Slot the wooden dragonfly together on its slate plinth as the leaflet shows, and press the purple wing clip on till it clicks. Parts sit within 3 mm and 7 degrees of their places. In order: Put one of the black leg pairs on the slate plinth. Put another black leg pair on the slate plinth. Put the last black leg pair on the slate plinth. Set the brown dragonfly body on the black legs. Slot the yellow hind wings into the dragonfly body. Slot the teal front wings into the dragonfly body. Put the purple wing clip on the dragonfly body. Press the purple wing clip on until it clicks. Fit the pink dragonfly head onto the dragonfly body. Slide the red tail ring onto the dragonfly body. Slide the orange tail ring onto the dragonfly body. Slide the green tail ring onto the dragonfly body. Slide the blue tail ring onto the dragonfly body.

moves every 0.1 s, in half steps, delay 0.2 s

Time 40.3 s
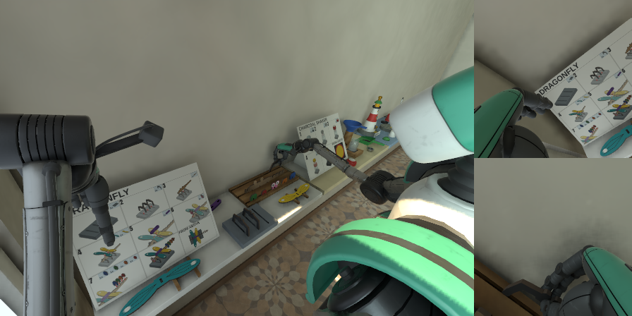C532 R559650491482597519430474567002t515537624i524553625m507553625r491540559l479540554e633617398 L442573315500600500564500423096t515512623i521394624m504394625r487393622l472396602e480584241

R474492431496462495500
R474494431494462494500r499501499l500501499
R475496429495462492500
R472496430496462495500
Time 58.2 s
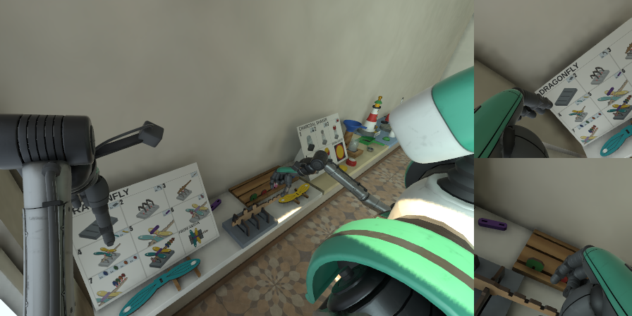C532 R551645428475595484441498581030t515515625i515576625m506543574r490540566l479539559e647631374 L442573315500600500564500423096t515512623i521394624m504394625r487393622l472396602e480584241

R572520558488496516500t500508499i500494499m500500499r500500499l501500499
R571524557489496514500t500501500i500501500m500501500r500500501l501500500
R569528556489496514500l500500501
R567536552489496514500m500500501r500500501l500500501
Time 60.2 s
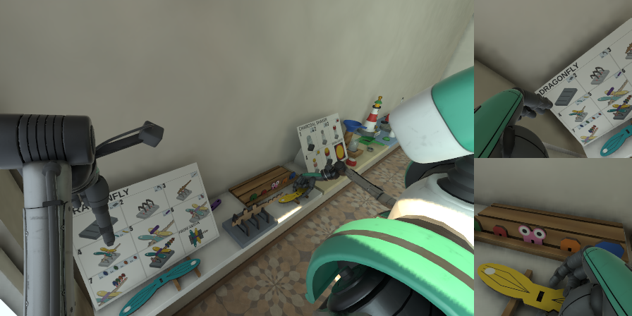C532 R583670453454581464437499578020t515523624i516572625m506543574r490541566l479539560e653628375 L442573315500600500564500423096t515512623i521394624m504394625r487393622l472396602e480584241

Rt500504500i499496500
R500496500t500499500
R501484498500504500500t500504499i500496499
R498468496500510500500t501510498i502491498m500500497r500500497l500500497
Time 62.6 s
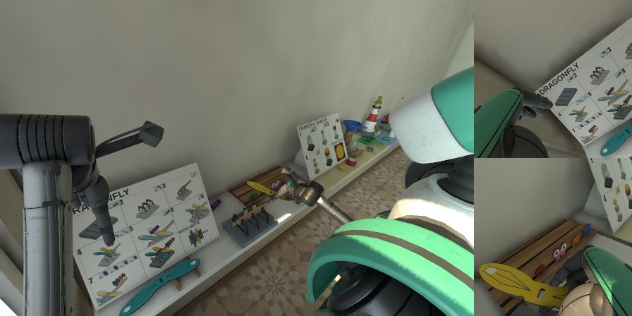C532 R540644415445577533549497587013t515528624i515568625m506545562r490543556l478541551e626640345 L442573315500600500564500423096t515512623i521394624m504394625r487393622l472396602e480584241

R445500452499536502500e421486530
R449504457499534502500e422482525
R460504466499526502500t500513497e437482516
R474508477500518500500e459486506
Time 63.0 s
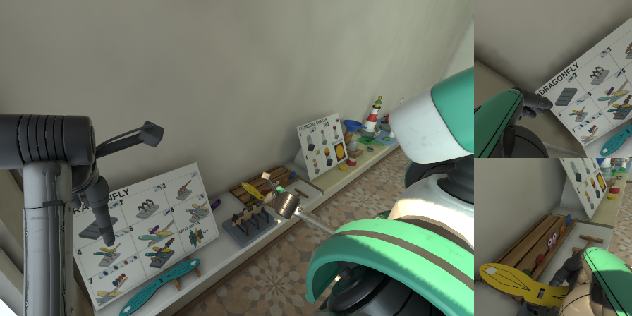C532 R529644405455576547571498571013t515528624i515568625m506545562r490543556l478541551e610637351 L442573315500600500564500423096t515512623i521394624m504394625r487393622l472396602e480584241

R488504488e478492501
hold
R500500500
hold
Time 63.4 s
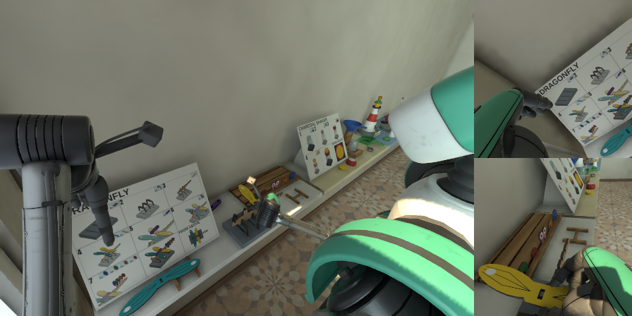C532 R525645401461575553578498562013t514528624i515567625m506545562r490543556l478541551e604635352 L442573315500600500564500423096t515512623i521394624m504394625r487393622l472396602e480584241

R500500500497500501500
R500502500494500499500e497498505
R501504498492500498500e495496511
R501506498492502498500e496498514
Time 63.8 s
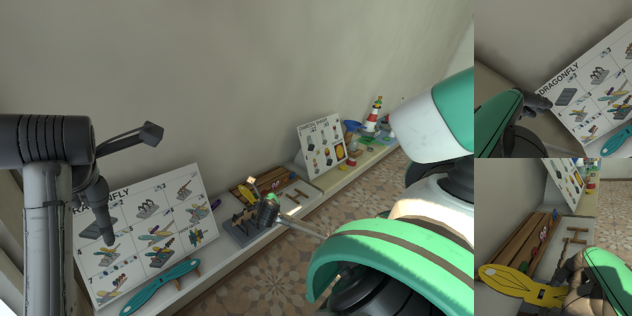C532 R525645401460576551578499562013t514528624i515567625m506545562r490543556l478541551e604635352 L442573315500600500564500423096t515512623i521394624m504394625r487393622l472396602e480584241

R500508500e498498515
R500510500e502500515
R500512500e507500516
R500516500e508500514
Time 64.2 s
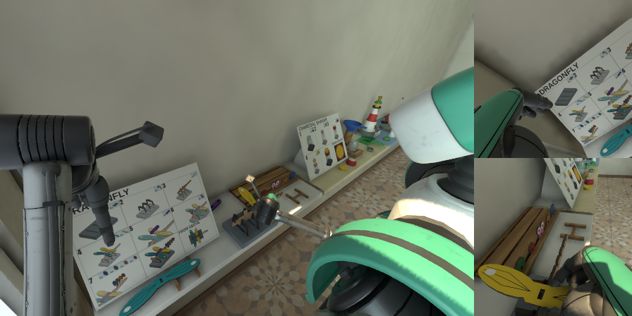C532 R525647401462579548579500562013t514528624i515567625m506545562r490543556l478541551e603635355 L442573315500600500564500423096t515512623i521394624m504394625r487393622l472396602e480584241

R500518500e507500511
Re505500508
R501504498
hold
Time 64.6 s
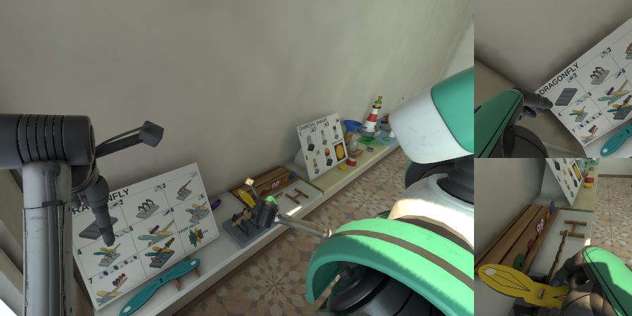C532 R525650401462579549579500562013t514528624i515567625m506545562r490543556l478541551e604635357 L442573315500600500564500423096t515512623i521394624m504394625r487393622l472396602e480584241

hold
hold
hold
Li499500500m500508500r500503501
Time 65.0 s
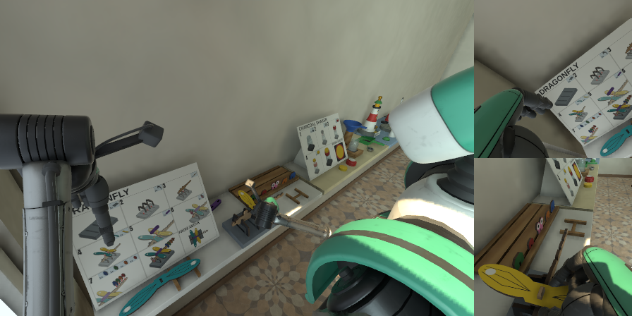C532 R525650401462579548579500562013t514528624i515567625m506545562r490543556l478541551e604635357 L442573315500600500564500423096t515512623i521394624m504394625r487393622l472396602e480584241

Li497500500m500530494r500525500l501510505
Li495500500m501553474r501555484l504540505
Li495500500m502551453r502559458l507562483
Lm502530457r502538446l506552457
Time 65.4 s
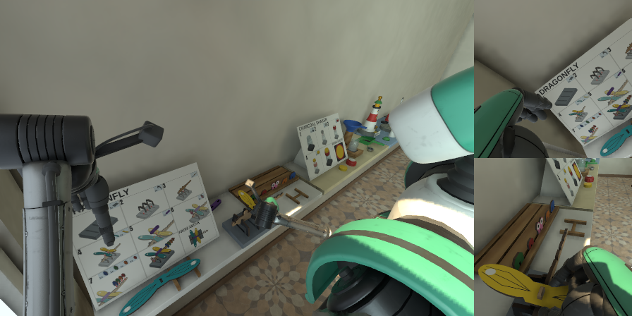C532 R525650401462579548579500562013t514528624i515567625m506545562r490543556l478541551e604635357 L442573315500600500564500423086t515512623i518395624m504427618r488422620l473410609e480584241

Lm501509475r502512462l503524456
Ll500502474
Ll500499491
Lr500500499l500499497
